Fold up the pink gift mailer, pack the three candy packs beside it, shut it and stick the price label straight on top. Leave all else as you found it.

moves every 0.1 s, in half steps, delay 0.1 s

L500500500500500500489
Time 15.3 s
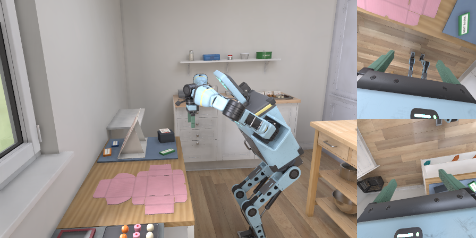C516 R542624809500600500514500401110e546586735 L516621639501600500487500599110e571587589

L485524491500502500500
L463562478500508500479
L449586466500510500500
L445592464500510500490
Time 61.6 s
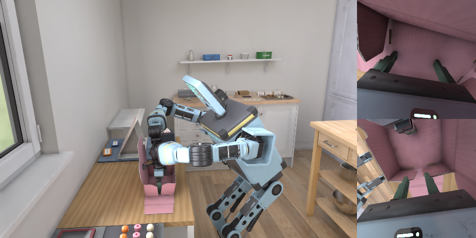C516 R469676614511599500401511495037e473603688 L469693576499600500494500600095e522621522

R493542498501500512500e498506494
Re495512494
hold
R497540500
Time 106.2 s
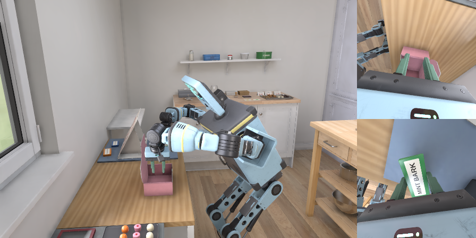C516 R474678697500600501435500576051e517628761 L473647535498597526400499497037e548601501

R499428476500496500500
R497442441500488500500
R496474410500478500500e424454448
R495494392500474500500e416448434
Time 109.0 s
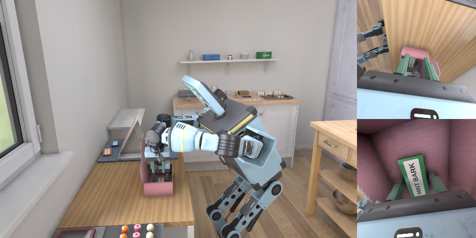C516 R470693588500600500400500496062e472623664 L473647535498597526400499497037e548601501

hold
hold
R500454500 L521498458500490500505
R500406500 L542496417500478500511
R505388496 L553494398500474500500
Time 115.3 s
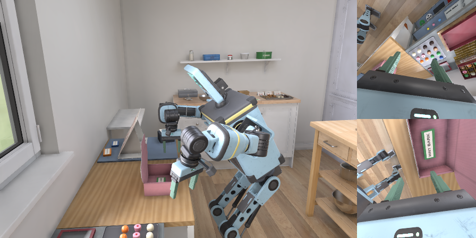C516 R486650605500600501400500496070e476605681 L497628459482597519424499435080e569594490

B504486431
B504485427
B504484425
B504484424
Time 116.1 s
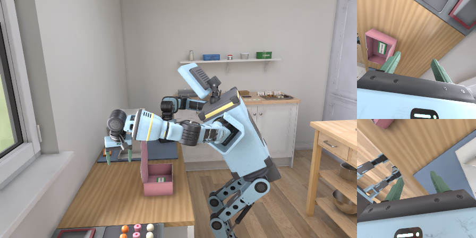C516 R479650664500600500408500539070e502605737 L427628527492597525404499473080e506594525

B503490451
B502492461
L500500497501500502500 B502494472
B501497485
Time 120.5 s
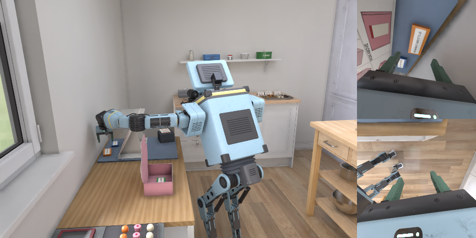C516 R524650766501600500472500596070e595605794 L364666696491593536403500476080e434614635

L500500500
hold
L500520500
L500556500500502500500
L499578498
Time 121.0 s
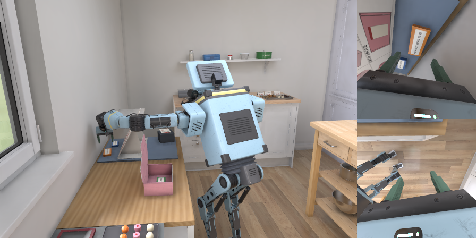C516 R524650766501600500472500596070e595605794 L364669696491593536403500476080e434614635

L499578498
L500570500
L500560500
L500542500
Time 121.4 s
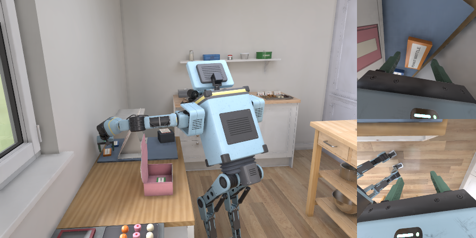C516 R524650766501600500472500596070e595605794 L364686696491593536403500477080e433616638

L500518500
hold
hold
L500500500500500500471
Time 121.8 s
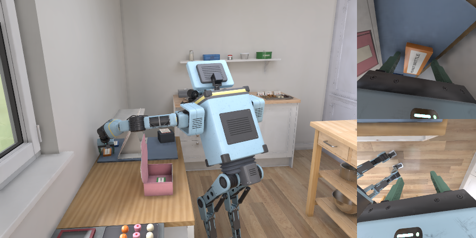C516 R524650766501600500472500596070e595605794 L364690696491593536403500477080e433617639

hold
hold
hold
hold
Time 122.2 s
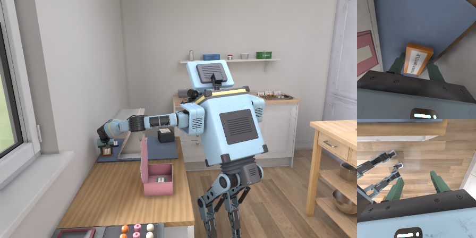C516 R524650766501600500472500596070e595605794 L364690696491593536403500477055e433617639

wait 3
L500486500
L500464500
L500446500
L502442499
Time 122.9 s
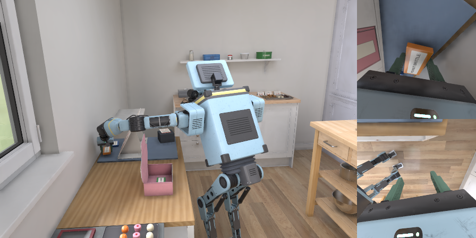C516 R524650766501600500472500596070e595605794 L364685696491593536403500477055e433616638

L502456499
L500480500
hold
hold
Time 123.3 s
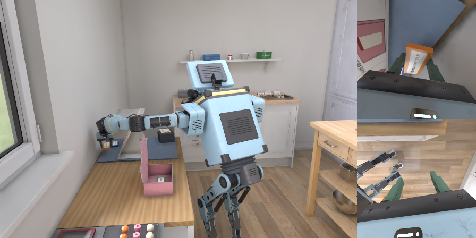C516 R524650766501600500472500596070e595605794 L364677696491593536403500477055e434615636

hold
L503452500500502500500
L504408502500504500500
L512392506498510504500
L520394512498518507500
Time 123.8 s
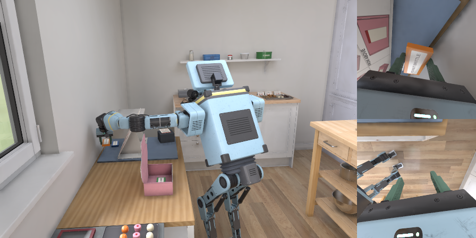C516 R524650766501600500472500596070e595605794 L364667696492593536402500479055e434614635

L525396516496524508500
L528396519495526509500
L530398520495526509500
L530398520495528509500
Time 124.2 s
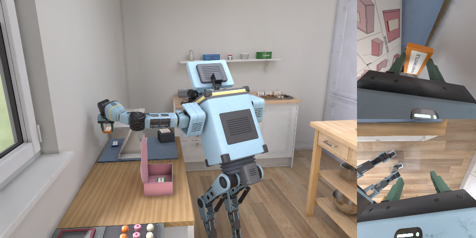C516 R524650766501600500472500596070e595605794 L369644699492593535400493495055e434611636

L530398520495528509500
L530398520495528509500
L530398520495528509500
L526406518496524508500e503454533
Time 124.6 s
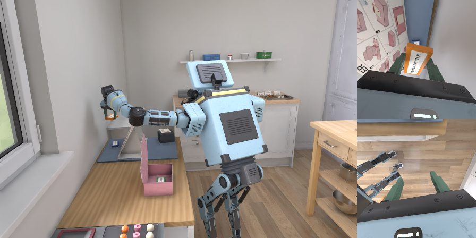C516 R524650766501600500472500596070e595605794 L375624703492594533402487514055e433604642

L516442511496516505500
L505482504
hold
hold
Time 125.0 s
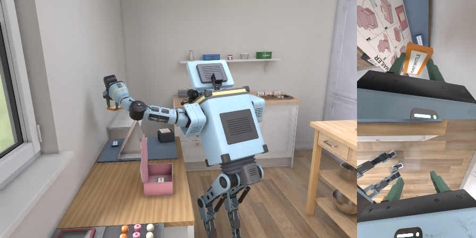C516 R524650766501600500472500596070e595605794 L380608706492595531406483529055e433597647

hold
B501499505
B503496513
B504493522
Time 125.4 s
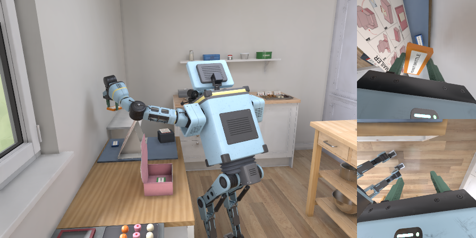C516 R524650766501600500471500596070e595605794 L380608705492595531406483529055e433598646

B506491531
B508488539
B510486547
B512484555
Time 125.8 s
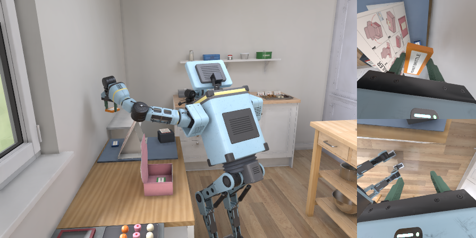C516 R518650764501600500463500593070e586605799 L380608691489595531404483520055e439598637

B513482561
B514480566
B515479571
B517478575
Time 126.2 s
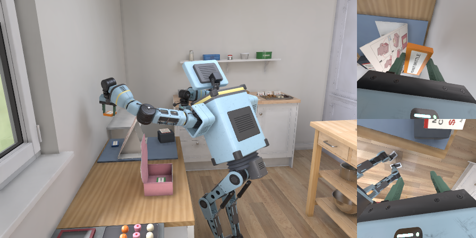C516 R507650761501600500447500585070e567605808 L384608664484595528402483502055e452598621

B517478577
B518477580
B518477581
B517477580
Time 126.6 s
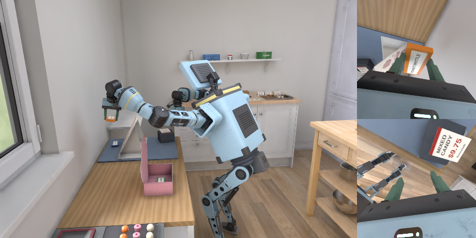C516 R493650753501600500428500570070e541605813 L396608630478595524404483479055e472598605

B517478578
B517478576
B516479573
B514480568
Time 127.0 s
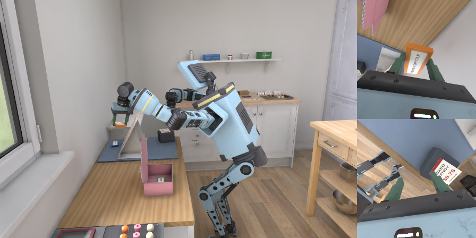C516 R481650742501600500413500550070e513605811 L417608599473595518412483456055e497598593

B513482563
B512483557
B511485550
B509488542
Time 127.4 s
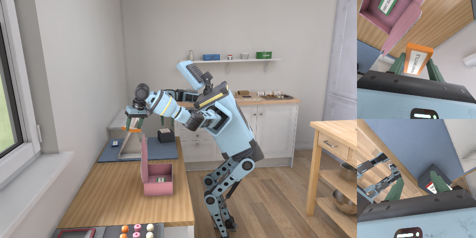C516 R474650731500600501405500532070e492605805 L439608578470595512422483440055e519598588

B507490534
B505492525
B503495516
B501498507
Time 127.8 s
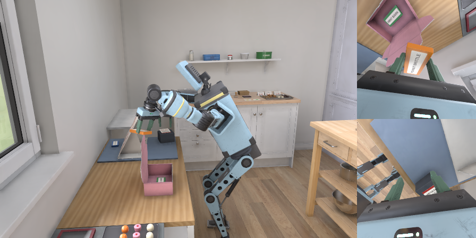C516 R471650724500600501402500522070e480605800 L453608569469595509429483432055e531598587

hold
hold
L545506506502514496500
L583516512504528492500
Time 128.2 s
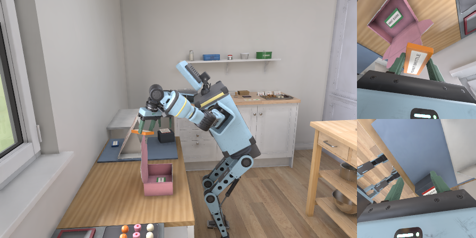C516 R471650723500600501402500521070e479605799 L455608568469595508430483431055e532598587

L582542515507532492500
L558572519507532492500
L531594524507532492500
L514604527508534494500
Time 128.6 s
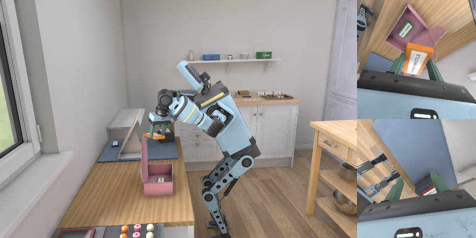C516 R471650723500600500402500521070e479605799 L470617571477596517416489448055e544607582

L505610529511536494500
L499614528511536494500
L496614528509534495500
L495608526510532497500
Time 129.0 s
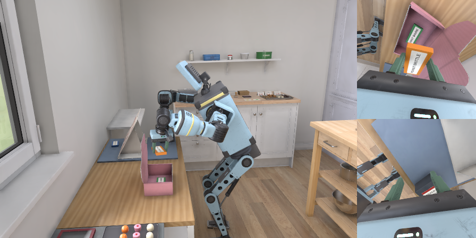C516 R471650723500600500402500521070e479605799 L472642578488595529404496472055e549613581

L496602524509528498500
L496596518506524498500
L499592511503514498500
L499588506502506499500
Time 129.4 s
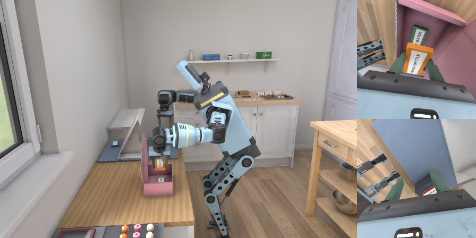C516 R471650723500600501402500521070e479605799 L471665583497593537400500493055e547615581

L498582501
L499572498
L500556500
L500536500500500500511
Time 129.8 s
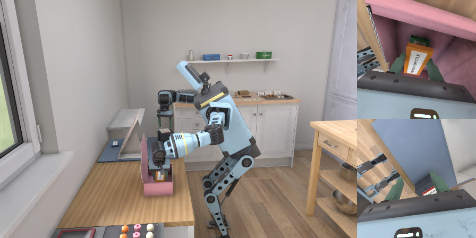C516 R471650723500600501402500521070e479605799 L471683583499593538400500496055e544617582

L500518500
hold
hold
hold
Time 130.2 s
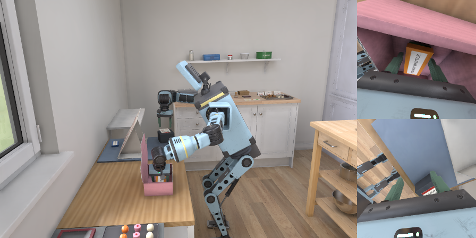C516 R471650723500600501402500521070e479605799 L471688583499593538400501496066e543617582

hold
R500500553497508502500 L500452500
R501502606494518505500 L501404502
R502502630492520506500 L509388508498500501500
R501502628494520505500 L521402514498502501490
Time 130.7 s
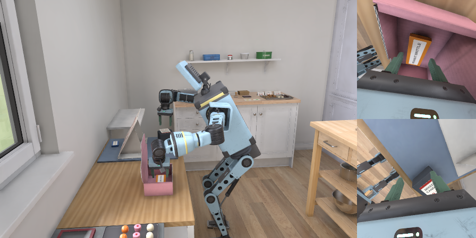C516 R471650738498600497404498529070e482606812 L471675584499593537400500496066e545616582

R500502624494520505500 L544426527496506501500
R499502622494520505500 L563446542493510498486
R501502626494520505500e585508609 L565460561492510499500e556518500
R502502623495520506503e592504599 L550468575493510501496e541518501
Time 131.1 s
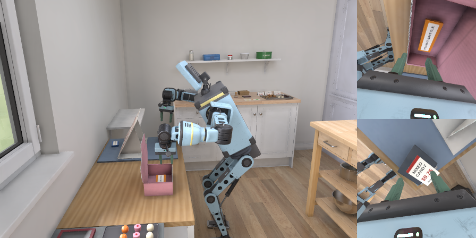C516 R470651766493599493410496543070e495610840 L481660591500594533400500501049e556616581

R500500624495520506500 L525474587494510499500e510508500
R499500622494520505500 L498478598496508498495
R498504625495520504500 L484480606496508498500
R498502625494520505500 L481478609497508500496
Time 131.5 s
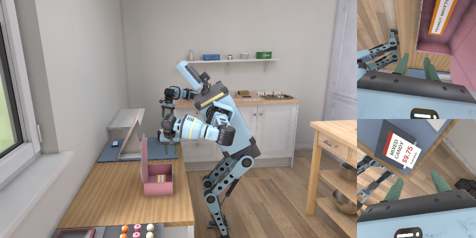C516 R470651793487599489418495557073e516612860 L485654611502596528400500508040e559618581

R500502627494522505500 L481480609498508501500
R500502624495520506500 L482482600498506501500
R500500624495520506500 L489490561
R502502623494520505500 L498496520
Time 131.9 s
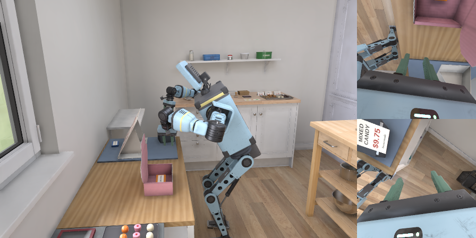C516 R470651821481597487428495569073e540614871 L481650633503597525401500513036e546613582

R500500621495520506500 L500500500
R499500622495520506500
R498502625494520505500
R500502624494520505503
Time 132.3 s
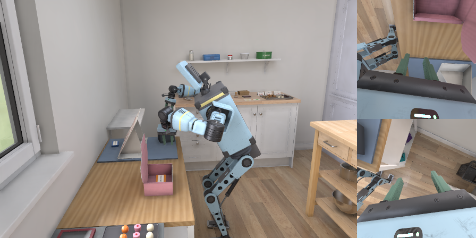C516 R469651849474596486440496580073e556614873 L481650634503597526401500513036e544612582

R500502624495520506500
R500502624495520506500
R500500624495520506500
R498502625495522506500
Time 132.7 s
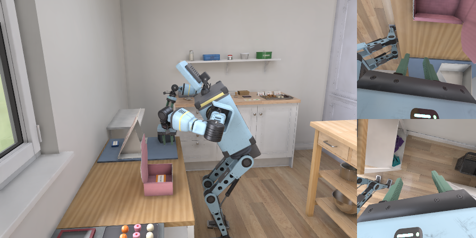C516 R469652876468594485453498588076e562613874 L481650634503596526401500513036e544612582

R498502625495522506500
R498502615494518505500
R500502571497512502500
R499500521
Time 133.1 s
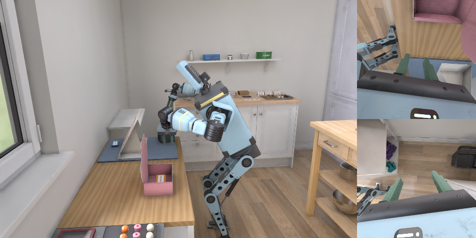C516 R469652902462591486466501594076e558614874 L481650634503596526401500513036e544612582

hold
hold
hold
hold
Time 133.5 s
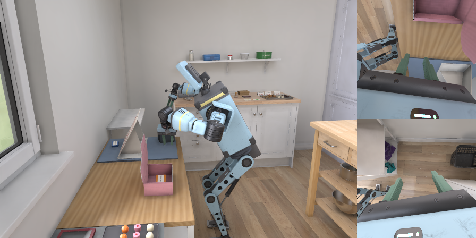C516 R469652903462591486467500594076e557614874 L481650634503596526401500513036e544612582

R497500500
L498498501
R497500500
hold
hold
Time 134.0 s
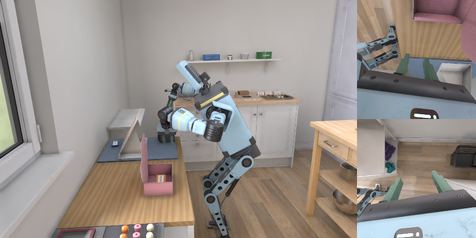C516 R468652903462591487467500594076e556614874 L480650634503596526401500513036e544612582

hold
B500499502
B498497508
B496493515
B494489523
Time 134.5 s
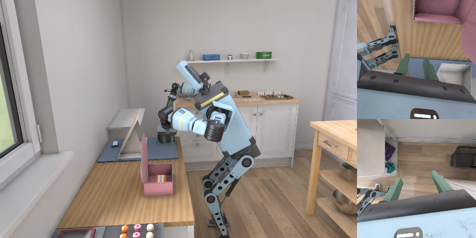C516 R466652902462591486466500594076e555614874 L481650633503596526401500512036e546612582

B492486531
L501500502 B490482538
B489479544
B487476551
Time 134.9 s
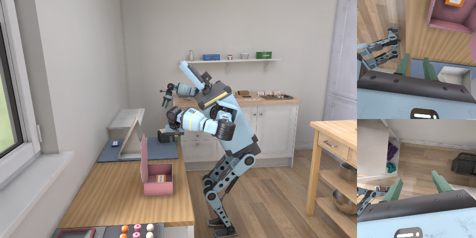C516 R454652897463591483458500591076e545614877 L494650631500596526400500502036e563612586

B486473557
B485471562
B484469567
B483467571
